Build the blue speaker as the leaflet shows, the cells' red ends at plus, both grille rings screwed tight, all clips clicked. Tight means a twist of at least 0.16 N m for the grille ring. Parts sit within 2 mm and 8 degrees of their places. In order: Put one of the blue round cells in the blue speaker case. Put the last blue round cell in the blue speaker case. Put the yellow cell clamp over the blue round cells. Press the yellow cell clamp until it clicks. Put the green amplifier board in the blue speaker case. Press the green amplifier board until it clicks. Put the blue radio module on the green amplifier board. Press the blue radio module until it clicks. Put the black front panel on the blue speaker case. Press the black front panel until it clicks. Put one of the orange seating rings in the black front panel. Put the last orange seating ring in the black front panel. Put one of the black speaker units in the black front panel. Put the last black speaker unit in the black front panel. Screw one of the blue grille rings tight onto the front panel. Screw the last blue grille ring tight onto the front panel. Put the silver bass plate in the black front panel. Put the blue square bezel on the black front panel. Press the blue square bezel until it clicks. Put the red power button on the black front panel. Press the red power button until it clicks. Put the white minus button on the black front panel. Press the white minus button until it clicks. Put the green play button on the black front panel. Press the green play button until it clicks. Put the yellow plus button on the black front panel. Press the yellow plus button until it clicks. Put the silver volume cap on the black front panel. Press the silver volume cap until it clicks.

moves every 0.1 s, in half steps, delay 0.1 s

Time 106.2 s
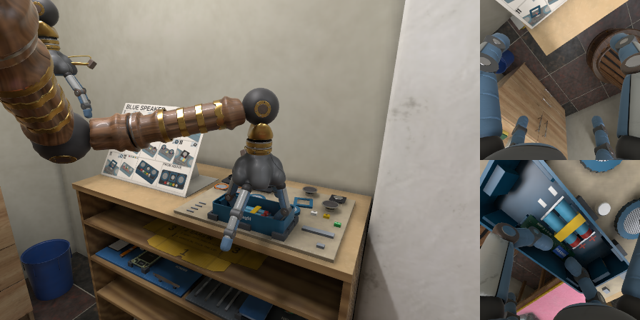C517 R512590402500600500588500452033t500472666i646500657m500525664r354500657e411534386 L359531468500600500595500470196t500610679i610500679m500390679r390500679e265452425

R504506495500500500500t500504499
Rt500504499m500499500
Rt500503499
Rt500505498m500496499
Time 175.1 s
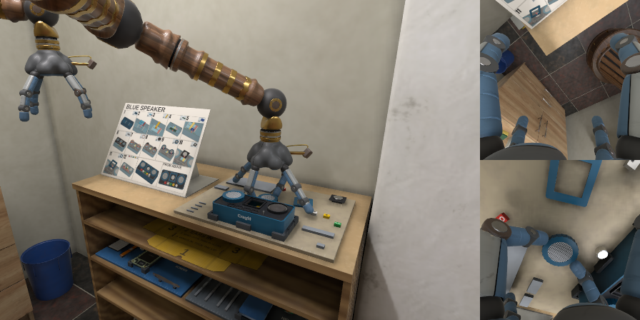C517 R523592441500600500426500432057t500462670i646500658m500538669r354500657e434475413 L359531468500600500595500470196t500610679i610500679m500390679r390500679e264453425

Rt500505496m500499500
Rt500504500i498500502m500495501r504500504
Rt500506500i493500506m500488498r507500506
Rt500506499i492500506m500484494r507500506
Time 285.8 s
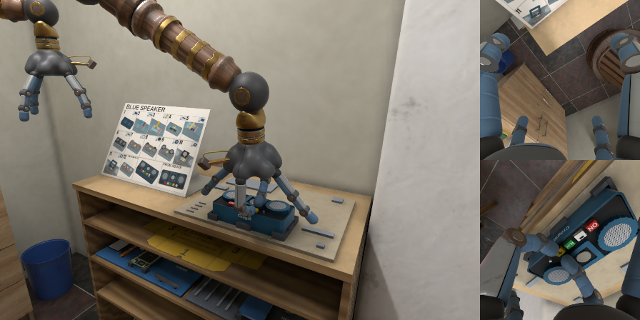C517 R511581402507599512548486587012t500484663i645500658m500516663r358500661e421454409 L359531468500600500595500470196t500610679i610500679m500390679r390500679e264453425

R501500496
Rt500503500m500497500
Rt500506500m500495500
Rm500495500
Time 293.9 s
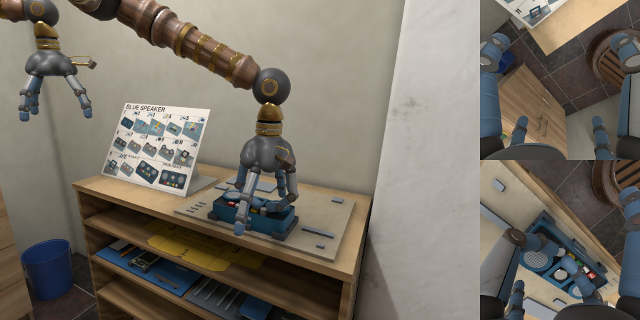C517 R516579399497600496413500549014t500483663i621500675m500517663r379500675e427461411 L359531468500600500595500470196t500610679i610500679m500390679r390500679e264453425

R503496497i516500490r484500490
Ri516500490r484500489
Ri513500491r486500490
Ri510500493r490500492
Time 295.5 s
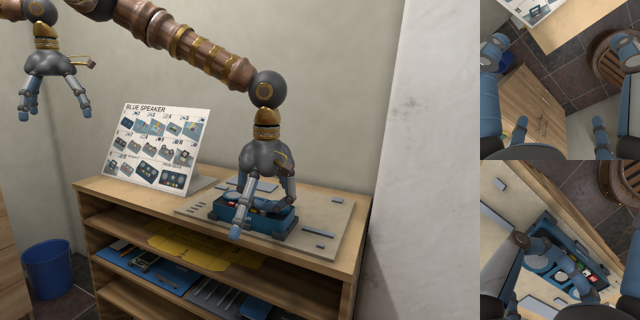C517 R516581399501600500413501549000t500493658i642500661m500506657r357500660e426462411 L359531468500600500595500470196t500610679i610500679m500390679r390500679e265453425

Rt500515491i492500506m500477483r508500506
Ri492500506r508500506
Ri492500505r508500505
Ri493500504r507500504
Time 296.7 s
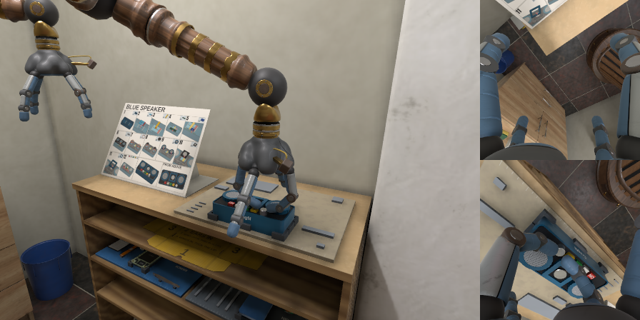C517 R516580399500600500413500548015t500482663i646500657m500517663r355500658e425461411 L359531468500600500595500470196t500610679i610500679m500390679r390500679e264453425

hold
R503502497
hold
hold
Rt500503500m500497500
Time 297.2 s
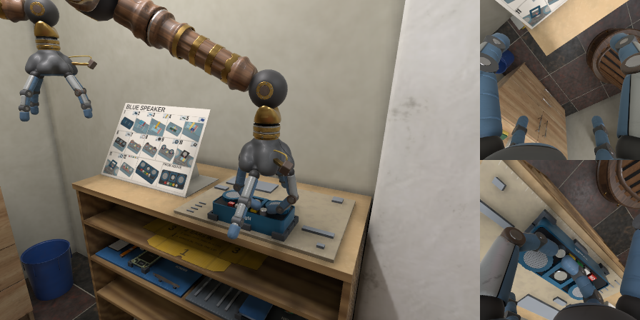C517 R516581399500600500413500548015t500482663i646500658m500517663r354500658e425461411 L359531468500600500595500470196t500610679i610500679m500390679r390500679e264453425

Rt500505500m500495500
Rt500505500m500495500
Rt500502500m500500499
Rt500502498i499500501m500496497r501500501
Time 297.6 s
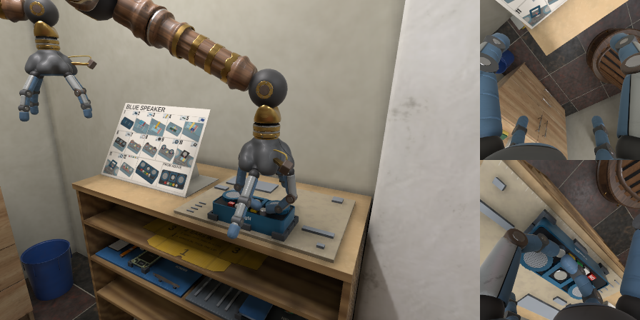C517 R516580399500600500413500548011t500486664i646500658m500516664r354500658e425461411 L359531468500600500595500470196t500610679i610500679m500390679r390500679e264453425

Rt500503497i495500504m500494495r506500505
Rt500503497i492500507r508500506
R501498498i492500507m500493496r508500506
R501496498i492500506r508500506
R501494498t500504497i494500505r508500505
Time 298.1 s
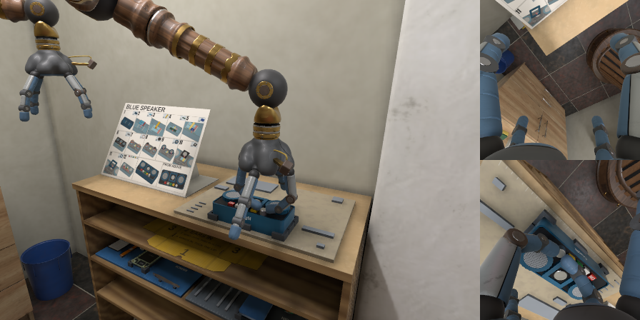C517 R516580399500600500413500548011t500485663i638500664m500516663r362500664e425461411 L359531468500600500595500470196t500610679i610500679m500390679r390500679e264453425

Ri495500504r508500505
Ri495500504r508500505
Ri498500502
Rr505500503
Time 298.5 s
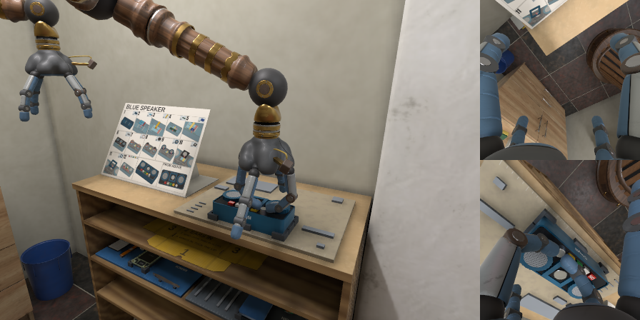C517 R516580399500600500413500548011t500485663i633500669m500515664r371500669e425461411 L359531468500600500595500470196t500610679i610500679m500390679r390500679e264453425

R501496496r505500503
Rr505500503
hold
hold
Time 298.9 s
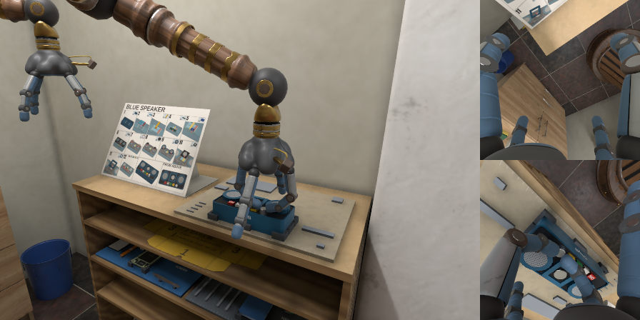C517 R516580399500600500413500548011t500485663i630500670m499515664r378500674e425461411 L359531468500600500595500470196t500610679i610500679m500390679r390500679e264453425

R500494497t500502499i501500499m500497498r500501500
Rt500499500i501500500m500499500r499500499
R501494498i501500500m500501500
R503494497t500495500i507500495m500506500r490500494
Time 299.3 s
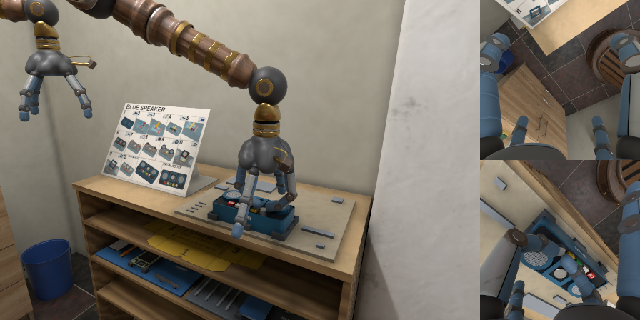C517 R516579399500600500413500548009t500486663i629500671m499514663r378500674e425460411 L359531468500600500595500470196t500610679i610500679m500390679r390500679e264453425

R501484496500508500500t500490500i510500492m500511500r486500492
R497470495500518500500t500486500i506500495m500514500r486500491
R491456492500532500500t500487500i505500496m500513500r488500492
R488444490502546501500i513500489r490500492
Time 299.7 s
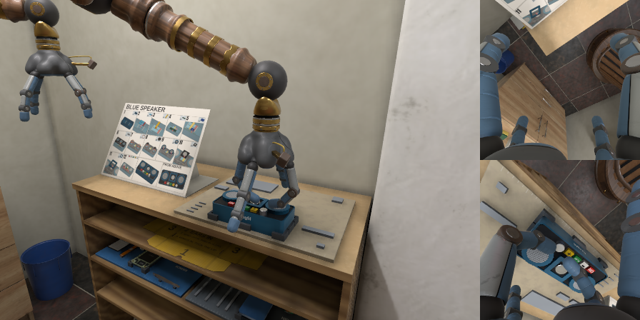C517 R515574398500600500418500557033t500473663i634500668m499526663r364500665e423455410 L359531468500600500595500470196t500610679i610500679m500390679r390500679e264453425

R487438487502556501500i513500489r492500494
R486436489500558500500r495500496
R486440489499556502500i505500496
R488446490499550502500i505500496
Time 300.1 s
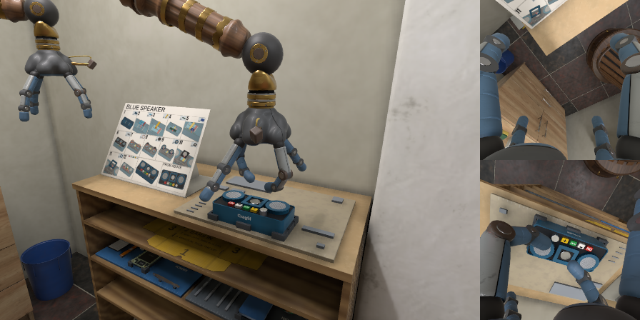C517 R512560396501600501449500586045t500468663i642500661m499532663r354500658e418443406 L359531468500600500595500470196t500610679i610500679m500390679r390500679e264453425

R494464492499536502500
R498482493499522502500i501500499
R500494497500510500500i501500499
hold
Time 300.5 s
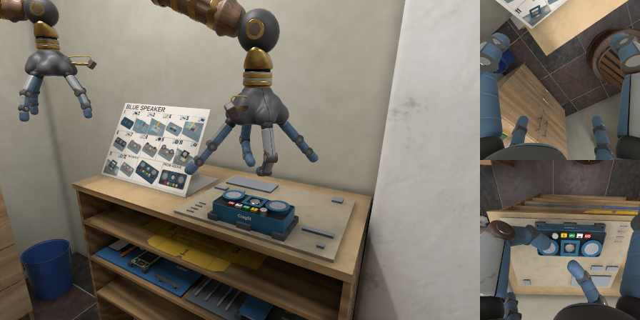C517 R510553395500600500472500596045t500468663i645500659m499532663r354500658e416440405 L359531468500600500595500470196t500610679i610500679m500390679r390500679e264453425

Ri502500498
hold
hold
hold
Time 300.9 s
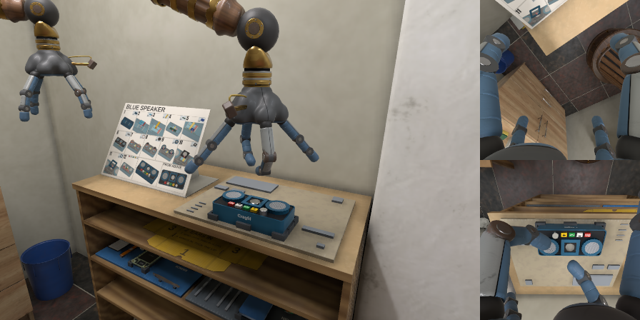C517 R510553395501600500472500596045t500468663i644500659m499532663r354500658e416440405 L359531468500600500595500470196t500610679i610500679m500390679r390500679e264453425

Ri503500497
hold
hold
hold
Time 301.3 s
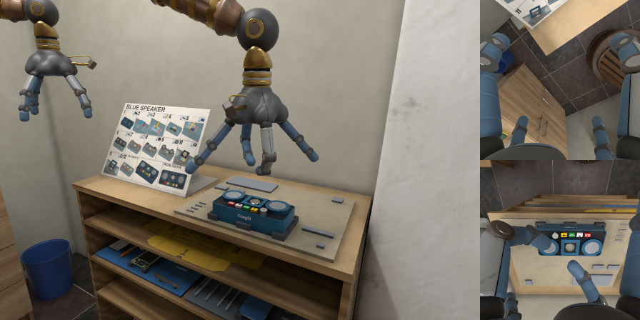C517 R510553395500600500472500596045t500468663i644500660m499532663r354500658e416440405 L359531468500600500595500470196t500610679i610500679m500390679r390500679e264453425

done
